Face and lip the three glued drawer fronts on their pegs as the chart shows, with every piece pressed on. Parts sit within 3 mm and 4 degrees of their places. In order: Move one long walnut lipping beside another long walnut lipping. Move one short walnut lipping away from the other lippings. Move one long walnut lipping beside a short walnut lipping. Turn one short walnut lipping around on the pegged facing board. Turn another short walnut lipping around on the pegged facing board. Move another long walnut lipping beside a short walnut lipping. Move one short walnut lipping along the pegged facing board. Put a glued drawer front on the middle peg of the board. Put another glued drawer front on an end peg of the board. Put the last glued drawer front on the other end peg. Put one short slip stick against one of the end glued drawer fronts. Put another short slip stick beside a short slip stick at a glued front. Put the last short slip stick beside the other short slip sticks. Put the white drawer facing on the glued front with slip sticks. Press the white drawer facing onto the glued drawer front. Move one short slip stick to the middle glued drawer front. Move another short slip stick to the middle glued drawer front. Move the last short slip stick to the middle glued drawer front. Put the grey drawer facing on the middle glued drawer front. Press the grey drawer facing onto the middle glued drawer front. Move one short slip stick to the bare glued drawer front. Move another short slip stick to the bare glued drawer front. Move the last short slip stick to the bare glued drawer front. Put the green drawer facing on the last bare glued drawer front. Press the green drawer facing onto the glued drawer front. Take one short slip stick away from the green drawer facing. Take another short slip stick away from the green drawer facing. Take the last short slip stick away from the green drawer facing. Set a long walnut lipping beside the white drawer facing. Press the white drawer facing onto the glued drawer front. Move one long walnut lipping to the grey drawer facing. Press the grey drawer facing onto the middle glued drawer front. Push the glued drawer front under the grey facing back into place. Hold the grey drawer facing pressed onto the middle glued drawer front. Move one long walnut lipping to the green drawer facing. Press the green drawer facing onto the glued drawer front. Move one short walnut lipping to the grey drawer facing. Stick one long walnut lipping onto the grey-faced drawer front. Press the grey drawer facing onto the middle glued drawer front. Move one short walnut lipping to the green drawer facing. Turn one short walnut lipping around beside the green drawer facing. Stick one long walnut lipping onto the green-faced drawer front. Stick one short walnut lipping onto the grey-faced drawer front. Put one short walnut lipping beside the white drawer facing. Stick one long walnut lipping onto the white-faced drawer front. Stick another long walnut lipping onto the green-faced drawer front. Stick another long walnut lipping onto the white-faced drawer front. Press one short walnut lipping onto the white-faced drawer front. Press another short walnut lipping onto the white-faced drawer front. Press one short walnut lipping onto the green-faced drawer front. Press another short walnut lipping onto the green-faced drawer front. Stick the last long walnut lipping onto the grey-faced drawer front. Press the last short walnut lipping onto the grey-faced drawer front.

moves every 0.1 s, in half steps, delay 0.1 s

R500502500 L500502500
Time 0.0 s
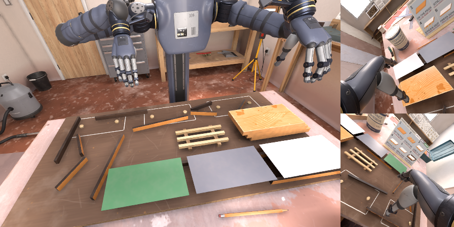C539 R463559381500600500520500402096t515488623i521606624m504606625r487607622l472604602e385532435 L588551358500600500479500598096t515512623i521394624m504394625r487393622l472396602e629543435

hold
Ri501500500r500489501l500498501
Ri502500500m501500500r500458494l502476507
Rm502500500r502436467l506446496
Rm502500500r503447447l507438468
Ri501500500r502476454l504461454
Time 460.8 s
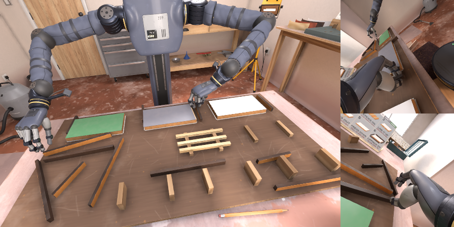C539 R379602339506591460513459410040t515520624i524574626m506574625r490540566l479539560e345538449 L525611402486599498598514515014t515467624i523439625m506437625r490458556l478458551e608539455

Lt500507500i501493500r500502507l501502506
Lm500494501r500501505l500501503
Lm500494502l500500503
L507502501499500503500r499500503l500500502
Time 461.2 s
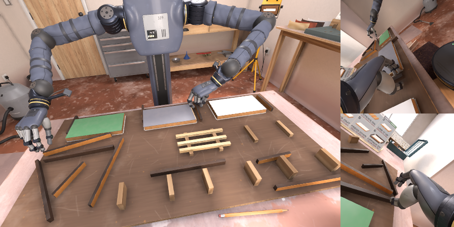C539 R379602339506591460513459410040t515520624i524574626m506574625r490540566l479539560e345538449 L526611402486599498598514515028t515475624i524431625m506433624r491460562l478460556e608539455

L512500503499500507500m500494502
L510496502499500512500r500500502
L506492499498500514500t500501501m500501500l501500501
L505496491498500514500r500500501
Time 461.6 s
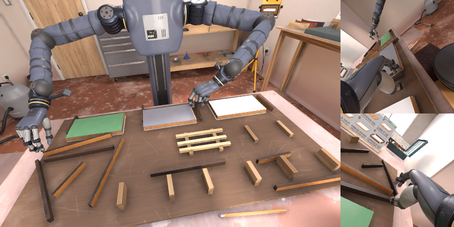C539 R379602339506591460513459410040t515520624i524574626m506574625r490540566l479539560e345538449 L527610402481598497597519514032t515476624i524430625m506427626r490460565l478460558e609540458

L503500483498500514500m500503499
L501504479498500514500m500502500l500501501
L500504478497500512500
L500504478497500512500
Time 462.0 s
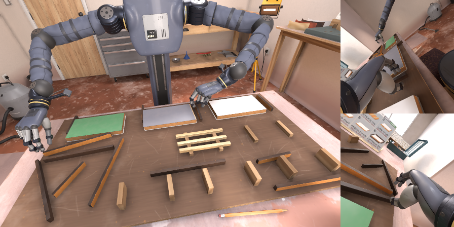C539 R379602339506591460513459410040t515520624i524574626m506574625r490540566l479539560e345538449 L527609399471596496595529514031t515477625i524430625m506430625r490460566l479461559e609543460

L500506478499500512500
L500506478499500512500
L500504478499500512500
L498504481498500510500
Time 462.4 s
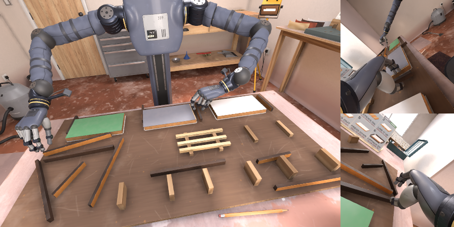C539 R379602339506591460513459410040t515520624i524574626m506574625r490540566l479539560e345538449 L527610394463593495592538513031t515477625i524430625m506430626r490460566l478461560e607547458

L493506486499500507500
L487504491e494500487
L480504496e496496487
L479504497e495500489
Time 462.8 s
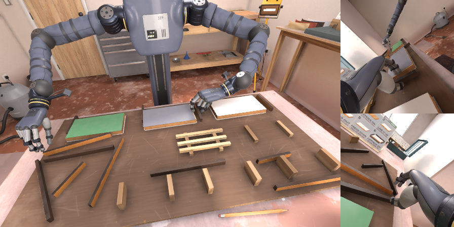C539 R379602339506591460513459410040t515520624i524574626m506574625r490540566l479539560e345538449 L525610391458590494589543513031t515476625i524430625m506430626r490460566l478461560e605550456

L481504498e496500491
L488506499t500500499
L496506500
L497504499
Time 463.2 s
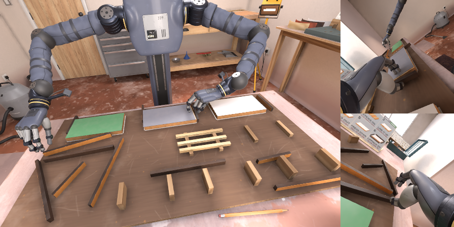C539 R379602339506591460513459410040t515520624i524574626m506574625r490540566l479539560e345538449 L521610390458590494589543513030t515476624i524430625m506430626r490460566l478461560e604550454

hold
hold
Lt500501501
Rt500504500i500496500m500496500 L502500499
R502502499508500503500t500505499i500497499m500498499 L504490500
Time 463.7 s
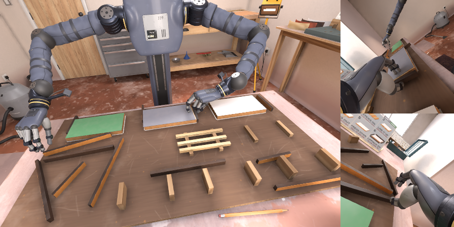C539 R379602339506591460513459410040t515520624i524574626m506574625r490540566l479539560e345538449 L520610390458590494589543513031t515476624i524430625m506430626r490460566l478461560e604550454

R501502497517500503500t501514497i499492498m500493498r500500498l500500498 L509478500
R502500495521500503500t500503500i500497500m500498500r500500501l501500500 L507476501500500491500
R503500496524500504500t501510498i499494499m500495499r500500498l500500498 L502480499502500481500
R513498496527500505500t500498501i500501501m500501501r500500501l500500501 L496490500504500476500t500499500
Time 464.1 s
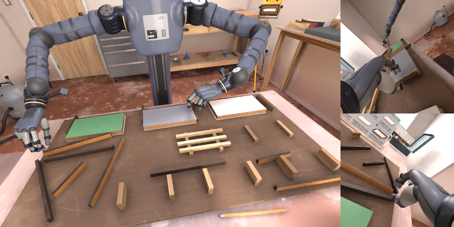C539 R379602339504596474514474405025t515529623i523567625m506569624r490540565l479539559e346536445 L522605390464593494592536513031t515477625i524430625m506430626r490460566l478461560e605545453

R529498495529498504500t500495501i500503500m500501501 L496498500505500473500
R563496492527496505500i501504501 L502496499505498473500e497450475
R592494488524494504500r500500501 L513490500504494476500
R605500487524494504500 L538476504504482480500
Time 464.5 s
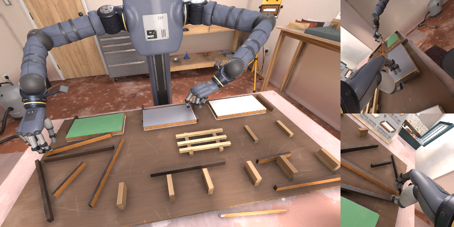C539 R388601338502600491517491402030t515525624i524570625m506570625r490540566l479539559e349537438 L522604390481598497597519516031t515476625i524430625m506430626r490460566l478461560e605539449

R601508489522496505500 L562462508504472485500
R574520493515498504500 L571454510504466489500
R542530495510498502500e527506465 L574458511504464489500
R517526498 L571462510505466488500
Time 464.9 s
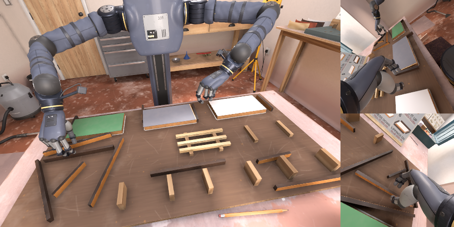C539 R406604337499600506519506402031t515524624i524570626m506570625r490540566l479539559e357541425 L536595392492600497593509537031t515476625i524430625m506430626r490460566l478461560e610529457

L566468508506468490500
L554476507505472493500
L543486506504480494500
L525494501503490496500
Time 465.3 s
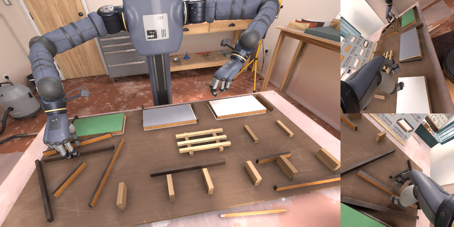C539 R407606337499600507520507402031t515524624i524570626m506570625r490540566l479539559e359541423 L549589394499600499582501557031t515476625i524430625m506430626r490460566l478461560e614525469

L509500500
hold
hold
L500502500
hold
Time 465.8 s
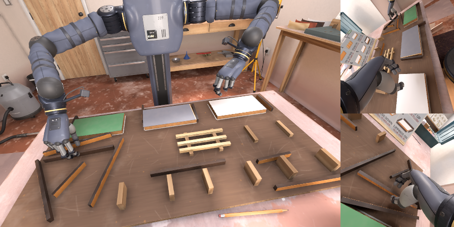C539 R407606337499600507520507402031t515524624i524570626m506570625r490540566l479539559e359541423 L551588394500600500581500559031t515476625i524430625m506430626r490460566l478461560e614525471

R500504500t500505500i500495500m500496500
R500514500m500495500
R500524500t500505500i500494500m500495500
R501526502t500504500i500494500m500495500
R500524500t500504500i500494500m500495500
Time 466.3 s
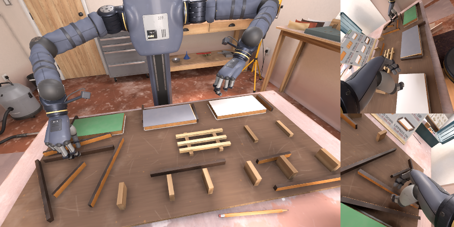C539 R407608337499600507520507402022t515528624i524565626m506565625r490540566l479539559e359542423 L551588394500600500581500559031t515476625i524430625m506430626r490460566l478461560e614525471

R500516500t500504500i500494500m500495500
Rt500504500i500495500m500495500
Rt499504500m500495500
Rt499504500
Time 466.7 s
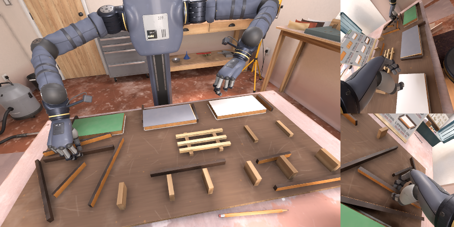C539 R407611337499600507520507402011t516533624i524558626m506559625r490540566l479539559e360543423 L551588394500600500581500559031t515476625i524430625m506430626r490460566l478461560e614525471

Rt500503499i499497499m500499499
Rt501510496i498493497m500496497r500500498l500500498
Rt502517494i498490496m500492496r500500497l501500497
R500500500t502516494
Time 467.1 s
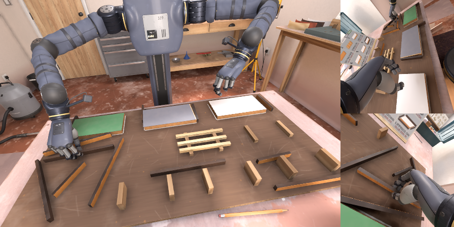C539 R407611337499600507520507402007t515535624i524556625m506557625r490540566l479539559e360543423 L551588394500600500581500559031t515476625i524430625m506430626r490460566l478461560e614525471

R502486499t502518493i498490496m499491496r500500497l501501497
R504472500r500500497
R513464505t502518493l500500498
R531464509501502502500r500500497l500500498
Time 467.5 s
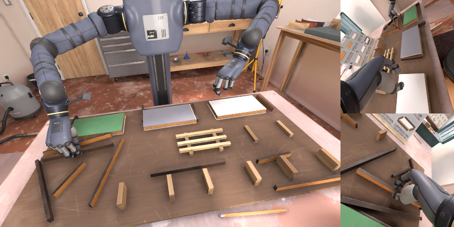C539 R408608337499600507520507402005t515536623i523556625m506556625r490540562l479540555e359542423 L551588394500600500581500559031t515476625i524430625m506430626r490460566l478461560e614525471

R562476517
R587494524500502500500r500501497l500501498
R598502528
R601502529500502500500e536508465
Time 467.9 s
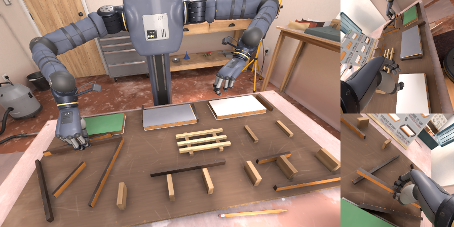C539 R422603341499600507518507402005t515536623i523556625m506556625r490541558l479540553e363543419 L551588394500600500581500559031t515476625i524430625m506430626r490460566l478461560e614525471

R601502529500504500500t503517494r499501498l500501499e542508462
R598502528e548514461
R599504530502502499500e550516462
R599504530502504499500e559516460
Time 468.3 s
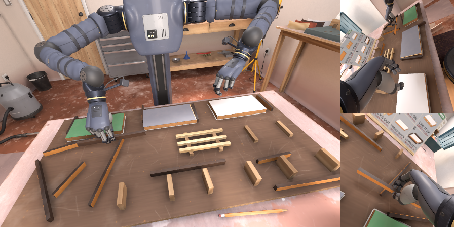C539 R441602347499600506516507402005t515536624i523556625m506556625r490542557l478541552e370545412 L551588394500600500581500559031t515476625i524430625m506430626r490460566l478461560e614524471

R600504527t502517494i499490497r500501499l500501499e565512460
R600502527500502500500e570512461
R598502528498502501500e574512464
R599504530501504502500t502516495i498492497m500493497r500501500e579512466
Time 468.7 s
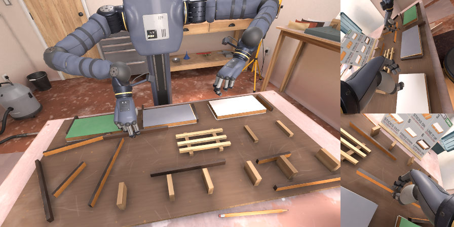C539 R463603353499600507514507401005t515536624i524555626m506556625r490542556l478542551e384549404 L551588394500600500581500559031t515476625i524430625m506430626r490460566l478461560e614524471

R599506530t502515495e583514470
R595510527500502500500t502514495i498493497m500494497e583514478
R583522524t502512496i498494497m499494497e575516486
R568530520500502500500t502511496e564518494
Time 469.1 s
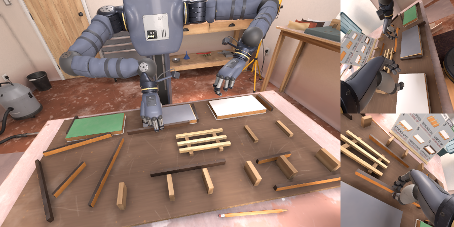C539 R484604359499600507512507401005t515536624i524555626m507556625r490543556l478542551e402552398 L551588394500600500581500559031t515476625i524430625m506430626r490460566l478461560e614525471

R540534514i498494498e539516499
R519532506t502513496i498493498
R504520500t502516495i498491497m500493497
R502508499499500498500t502517494m500492496
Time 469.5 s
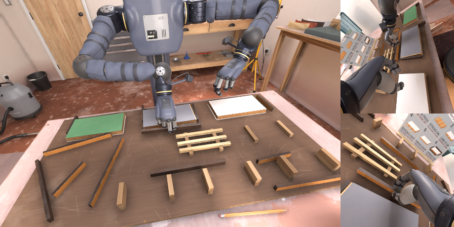C539 R494610362498600507511508401006t515536624i524556626m506556625r490543556l478542551e412556397 L551588394500600500581500559031t515476625i524430625m506430626r490460566l478461560e614525471

R501504502t502516494
Rt502515495m499493497
R500502500t502514495i498492497
Rt502513496
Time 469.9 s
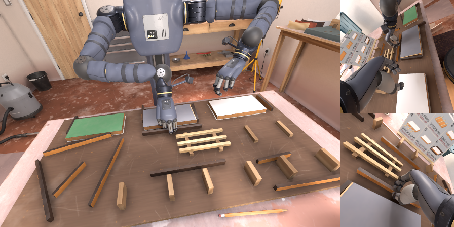C539 R495611363499600507511507401005t515536624i524556626m506556625r490543556l478542551e412557398 L551588394500600500581500559031t515476625i524430625m506430626r490460566l478461560e614525471

Rt501510497i499494498m500495498
Rt500503499i500498499m500498499
Rt500499500i500501500m500501500
Rt500498500i500502500m500502500
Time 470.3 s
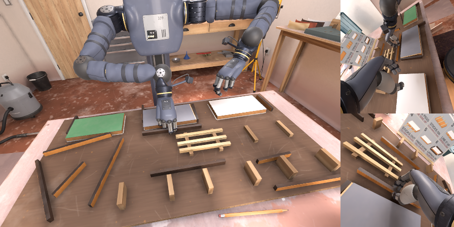C539 R495611362499600507511507401007t515535624i524556626m506557625r490543556l478542551e412557398 L551588394500600500581500559031t515476625i524430625m506430626r490460566l478461560e614525471

Rt500497500i500503500m500504500
Rt500496500i500504500m500505500
Rt500490500i500512500m500511500r500498503l501498503
Rr500499503l501497505
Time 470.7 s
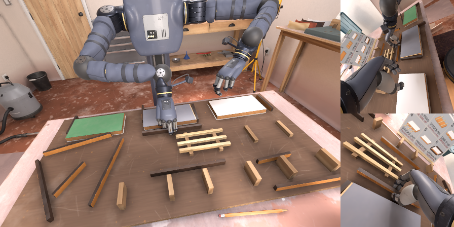C539 R495611362499600507511507401015t515531624i524560626m506561625r490543556l478542551e412557398 L551588394500600500581500559031t515476625i524430625m506430626r490460566l478461560e614525471

Rt500494500m500507500r500498507l500498503
Rr500500504l500499506
Rr500499503
Rr500500502
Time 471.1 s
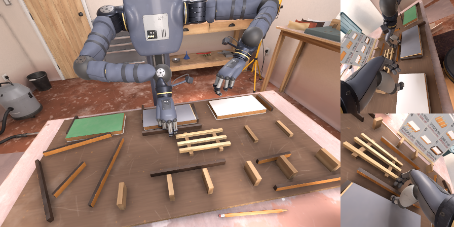C539 R495611362499600507511507401031t515524624i524570626m506570625r490541562l478539558e412557398 L551588394500600500581500559031t515476625i524430625m506430626r490460566l478461560e614525471

Rr500500502
R497502495503500501500r500500502l501500501
R493500490507500501500r500500502
R493498490512500501500
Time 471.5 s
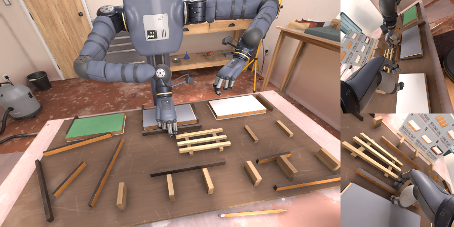C539 R494611362499600509511509401032t515524624i524570626m506570625r490541564l479539559e412556398 L551588394500600500581500559031t515476625i524430625m506430626r490460566l478461560e614525471

R495496494516500501500r500499501
R498496496519500502500
R498496496517500503500
R499498498514500502500
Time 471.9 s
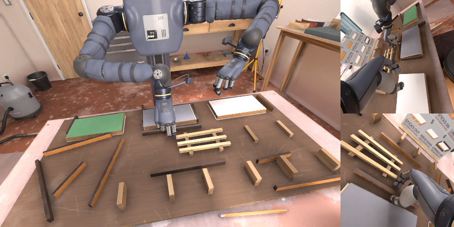C539 R493610361498598521511521403032t515524624i524570626m506570625r490540566l479539560e413555397 L551588394500600500581500559031t515476625i524430625m506430626r490460566l478461560e614525471

R498500501514500502500
R499502503513500500500
R501502502512500501500
R502504504512500501500
